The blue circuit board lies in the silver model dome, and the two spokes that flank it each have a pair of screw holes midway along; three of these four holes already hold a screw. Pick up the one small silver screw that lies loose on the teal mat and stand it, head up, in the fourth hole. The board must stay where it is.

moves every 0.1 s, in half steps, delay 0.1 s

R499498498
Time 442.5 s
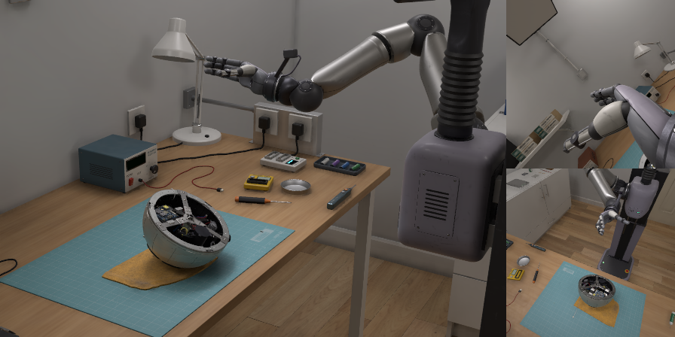C520 R482597662405483473473497596081t513490603i518589604m503590605r489590602e593580675

Rm500499500
Ri498500500m500484499r500491501
Ri496500500m500463488r500464495
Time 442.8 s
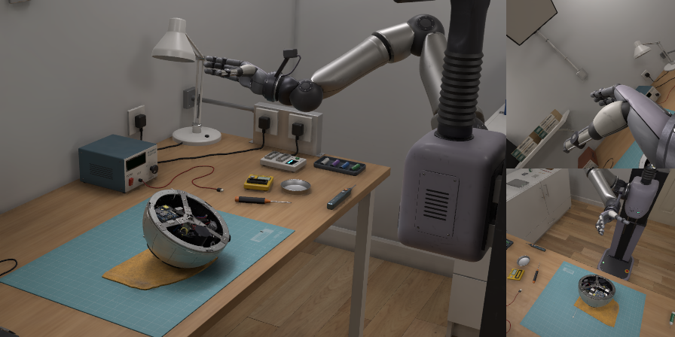C520 R482597663405483472473497596081t513490603i518589604m503589605r489590602e593580675

R500500496i496500500m501452468r502446473
Ri497500500m502463463r502456456
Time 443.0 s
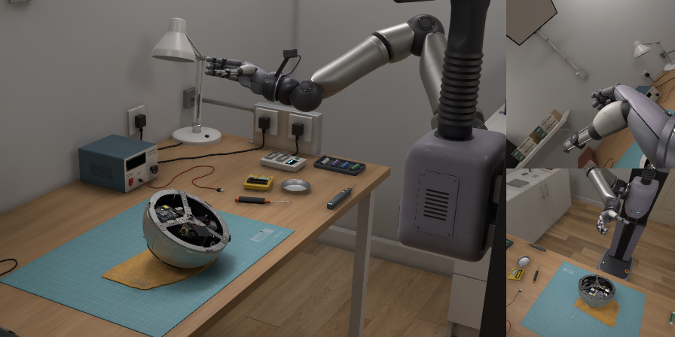C520 R482597663405483473473497596074t513490603i515589604m503563600r489567602e593580675

Rm502483472r502479460
hold
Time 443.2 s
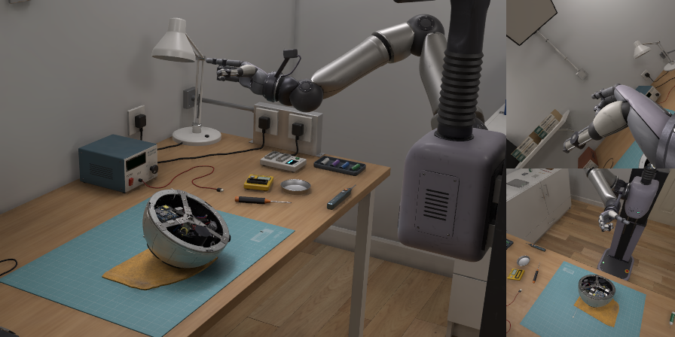C520 R482597662405483473473497596061t513490603i513589604m505538573r491534570e593580675

Rm500499494
Rt500501500m500500496r500500497
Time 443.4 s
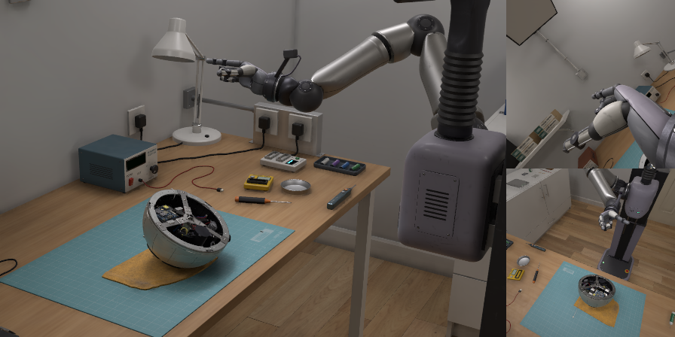C520 R482597662405483473473497596060t513490603i513589604m505536566r491534558e593580675

R499524507508502499500t500508501i500492501
R496562523518504497500t500511498i500489497
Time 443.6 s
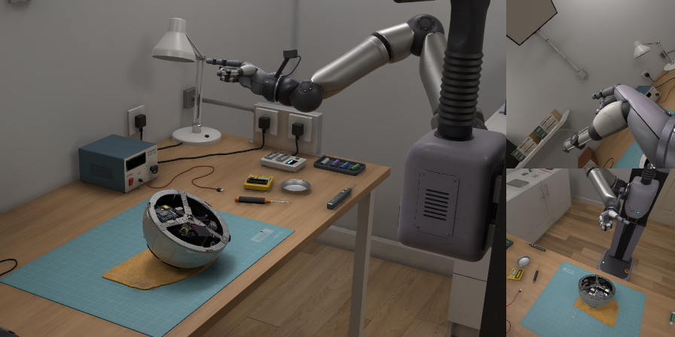C520 R482597662405483473473497596060t513490603i513589604m505536563r491534556e593580675

R499596539528502495500t500514492i500487491
R504612548533500495500t500513487i500488487
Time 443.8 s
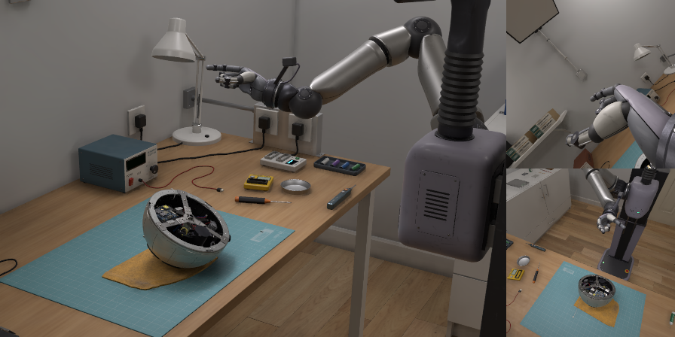C520 R482603665405485473474492596046t513499603i513578604m505537563r491534556e592581676

R513616553534496493500t500510489i500490490
R520614554535492490500t500511493i500490495
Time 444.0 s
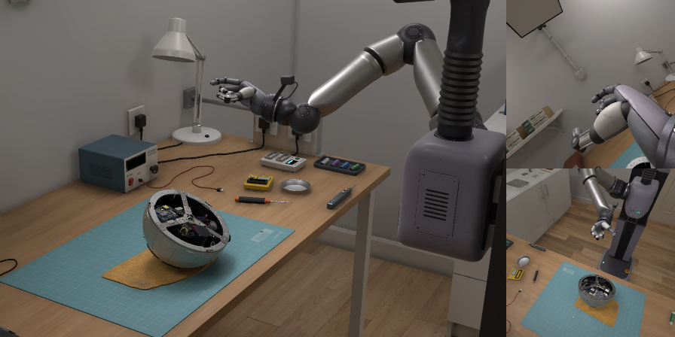C520 R482613669405490472474483595034t513507595i513571595m505537563r491534556e590585679

R525612557533488486500t501510497i501490498
R530610559532486483500t501510499i501488500
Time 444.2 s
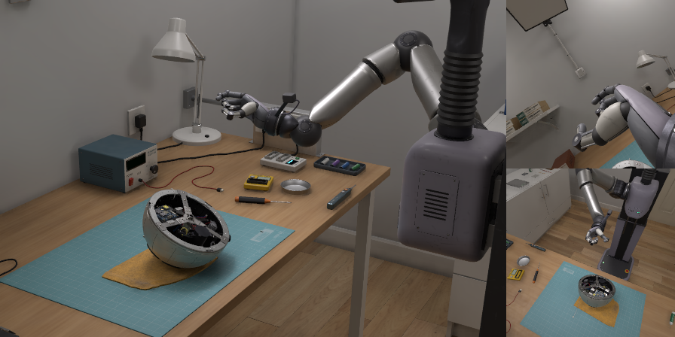C520 R484623674405496468471474592025t513513591i513565592m505537563r491534556e590590682

R535608559530484477500t501510500i501489500
R539606560528482473500i501495500
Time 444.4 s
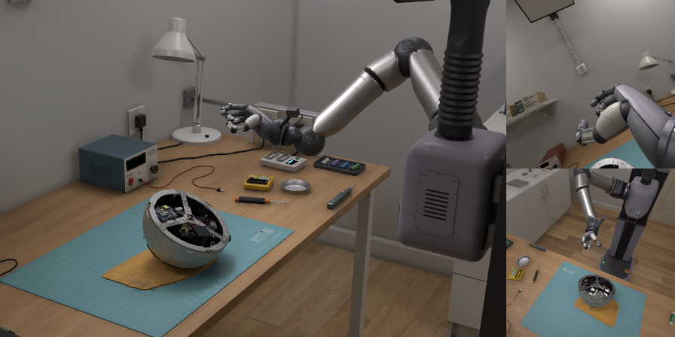C520 R487633679407503464465467588016t514519591i514558592m505537563r491534556e591594684

R542600561527482472500i501496500
R545598562526482468500t500503500i500499500
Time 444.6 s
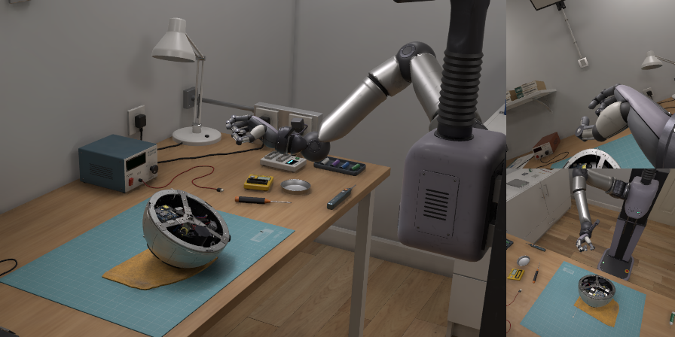C520 R490642685409514460458463583009t514524591i515554592m505536563r491534556e593597686

R545594562525482466500t500500498i501492497m500500499r500500499
R545588562524482462500t500499500i500499500m499500500r501500500
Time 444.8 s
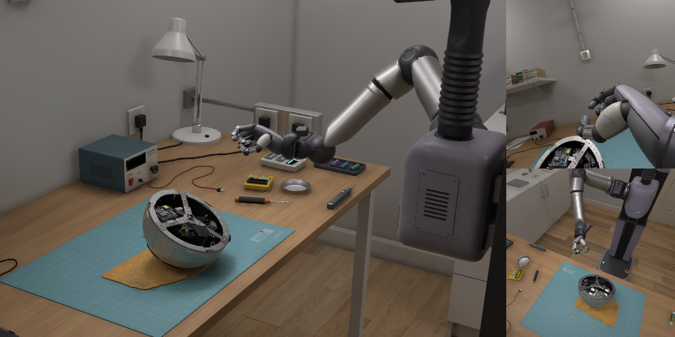C520 R494651690413525457450461577007t514525591i515553592m505536562r491534556e595599687

R544584560522482463500t501503498i501495498m500500499
R543580558521482461500t502512495i502490495m500500498r500500498
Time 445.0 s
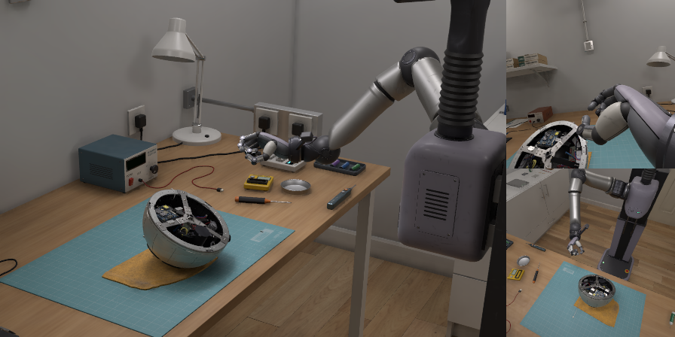C520 R498659695419537454442462572006t514525590i515550591m505536562r492534555e596600688

R542578554521484461500t500502499i500499499m501500500r499500500
R540574551521484461500t500498501i499505502m500500501
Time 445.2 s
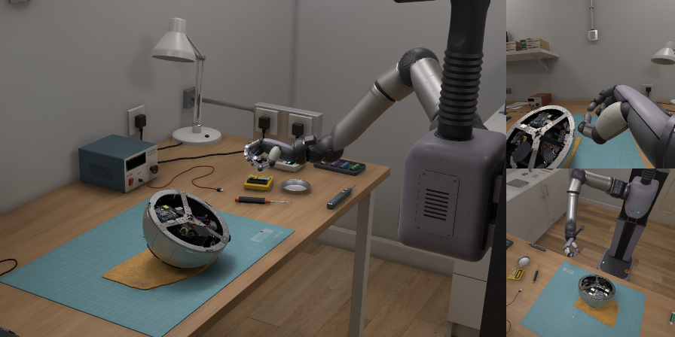C520 R502666700426549453434464566000t515531588i516544588m505536561r492534554e596601688

R537572550521484461500t499495503r500500501
R535570548521484461500
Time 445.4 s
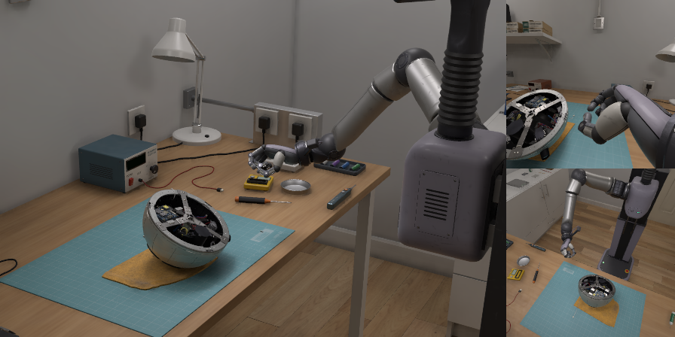C520 R505673705435559453427468561002t515528589i516549590m505536562r491534555e593601688

R534570547521484461500
R531570544521484461500
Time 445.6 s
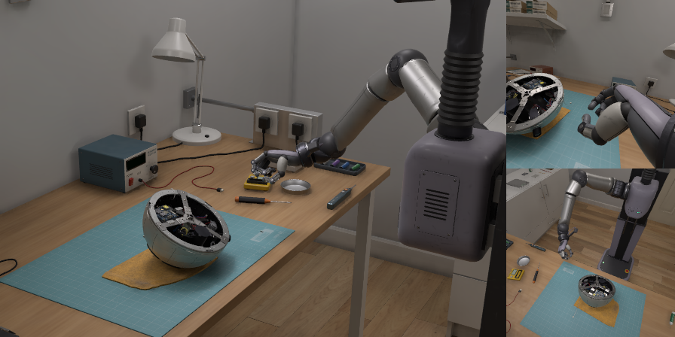C520 R509680709444569454421474555004t515527590i515551591m505536562r492534555e589601687

R529570540521484461500
R527570539522484463500
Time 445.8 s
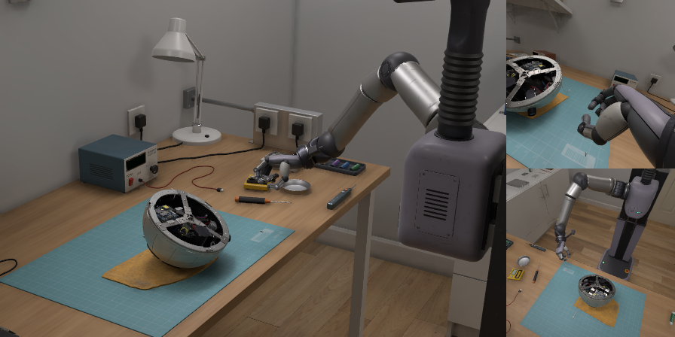C520 R512686713455578456416480550005t514527590i515552591m505536562r492534555e585603686

R525572535522482463500
R521574530522480465500
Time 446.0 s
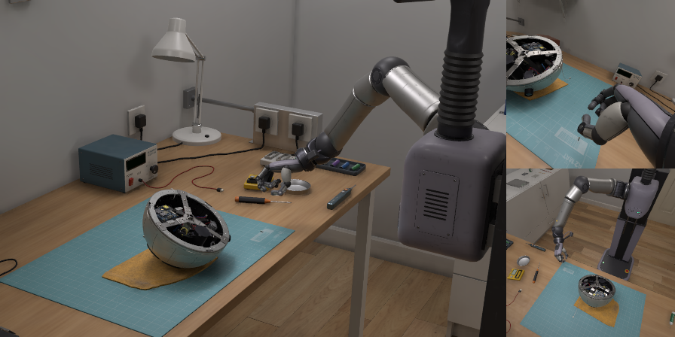C520 R515693717466585459412486545005t514527590i515552591m505536562r492534555e580605685

R516570524519482468500
R513558516517484474500
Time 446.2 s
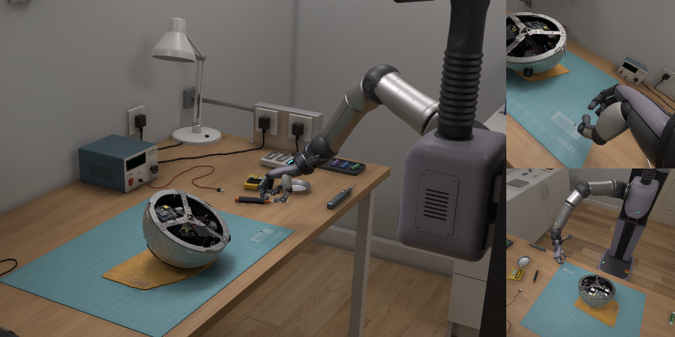C520 R517700720478590462408493538005t514527590i515552591m505536562r492534555e575610684

R508538510512490482500
R505520502
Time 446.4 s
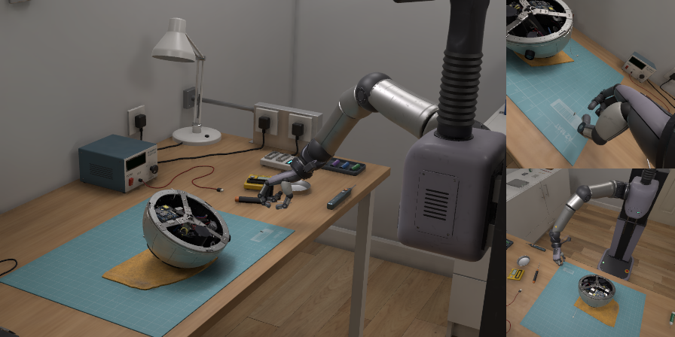C520 R518705722486593466406499534005t514527590i515552591m505536562r492534555e572614683

R502506499
hold
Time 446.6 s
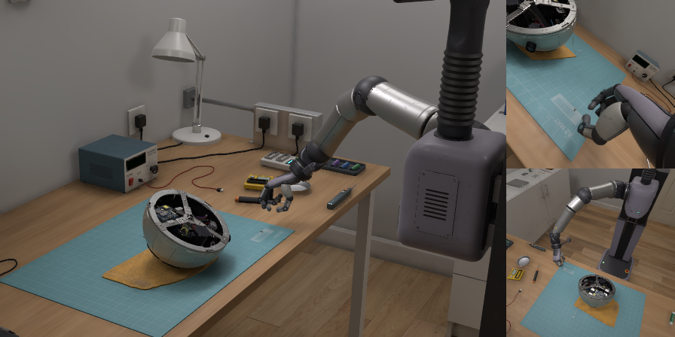C520 R518707722489594467405500533005t514527590i515552591m505536562r492534555e570616682

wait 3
R501496497
R500496496
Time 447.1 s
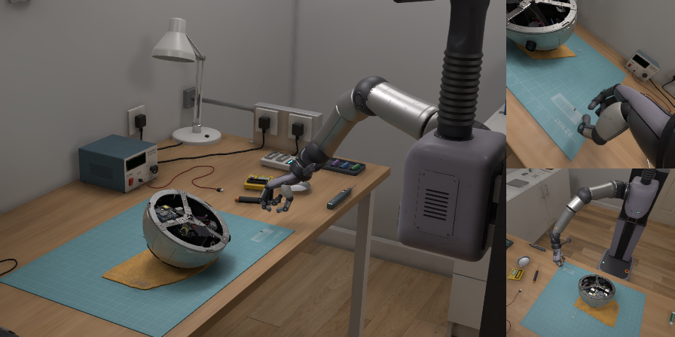C520 R518707722489594467406500533005t514527590i515552591m505536562r492534555e570616682

hold
R501496497
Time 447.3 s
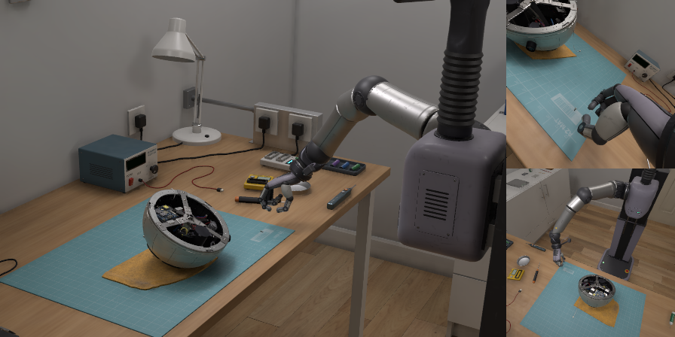C520 R518707722489594467406500533005t514527590i515552591m505536562r492534555e570616682

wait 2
R498500496
R490516485500496500500
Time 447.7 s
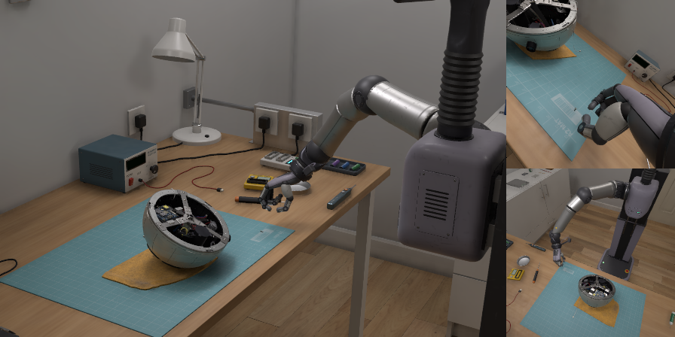C520 R518706722489594467406500533005t514527590i515552591m505536562r492534555e570616682

R477532475500494500500
R471548471500492500500
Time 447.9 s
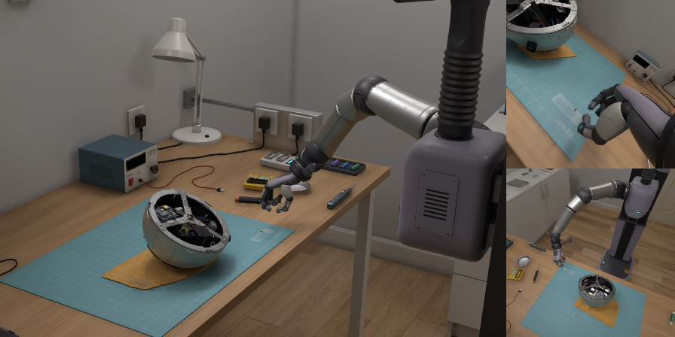C520 R518707721489594467405500532005t514527590i515552591m505536562r492534555e570616682

R471552471
R479548476500496500500
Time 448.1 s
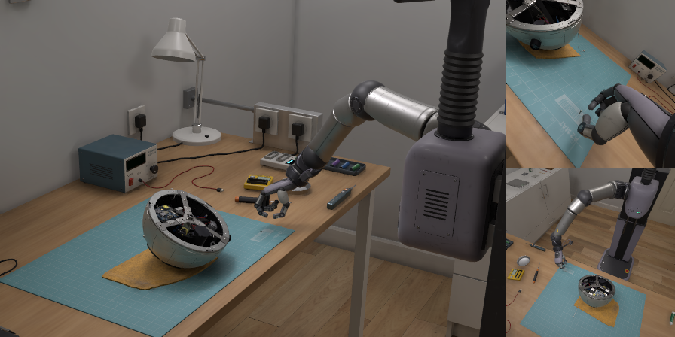C520 R515711719490594467405500530005t514527590i515552591m505536562r492534555e568620681

R487538484
R495526493
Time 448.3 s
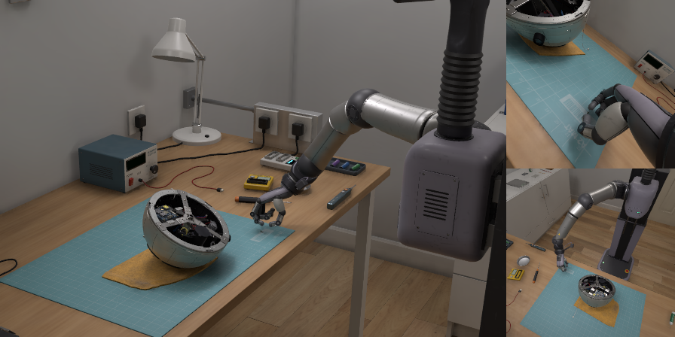C520 R513716717490594467404501529005t514527590i515552591m505536562r492534555e567624681

R499516498
R501506502
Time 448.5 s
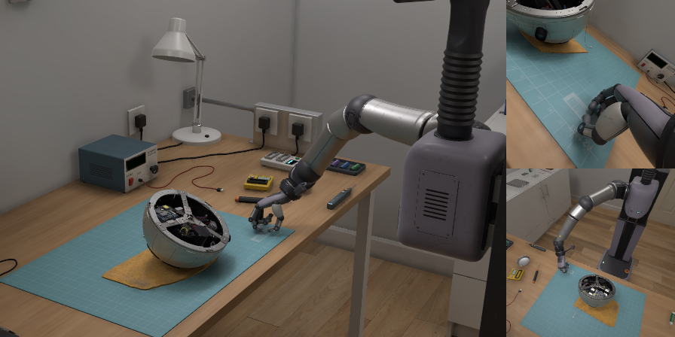C520 R513719716491594467404501528005t514527590i515552591m505536562r492534555e566627680

R502502504
R501498508
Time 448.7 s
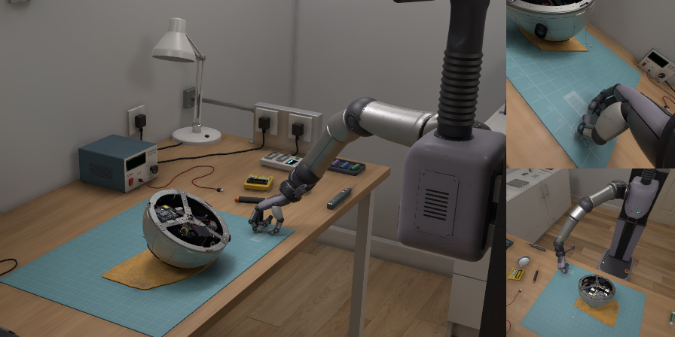C520 R513720716491594467404501528005t514527590i515552591m505536562r492534555e566628680

R502498510
R502498510
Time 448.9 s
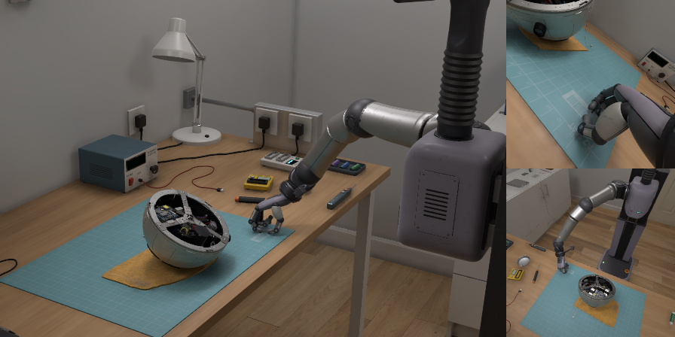C520 R513720717491594467404500528005t514527590i515552591m505536562r492534555e566629680

R504498509
R506498509
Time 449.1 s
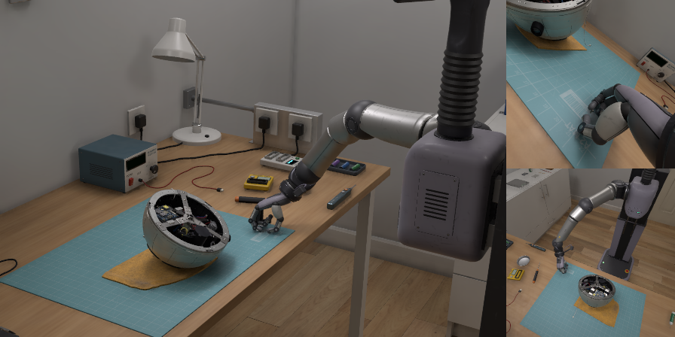C520 R513720718491594467404500528005t514527590i515552591m505536562r492534555e567630680

R507498508
R509498507
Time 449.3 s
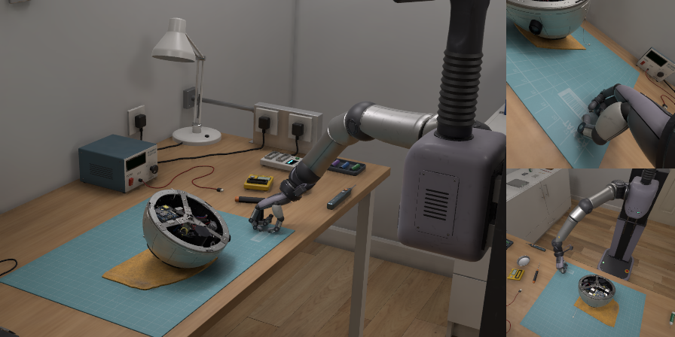C520 R513720719491594467404500528005t514527590i515552591m505536562r492534555e567631680

R509498505
R503496503
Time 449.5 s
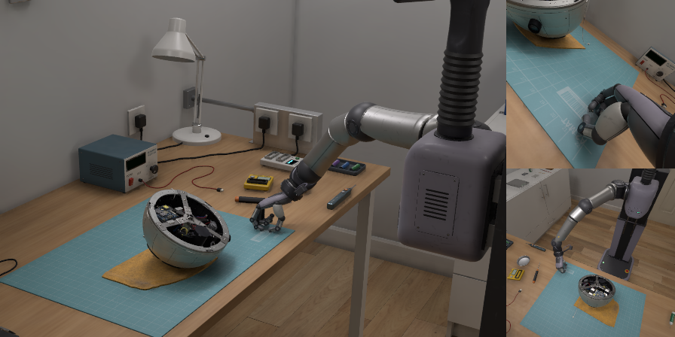C520 R514720720491594467404500528005t514527590i515552591m505536562r492534555e567631681

R496496502
R494496500
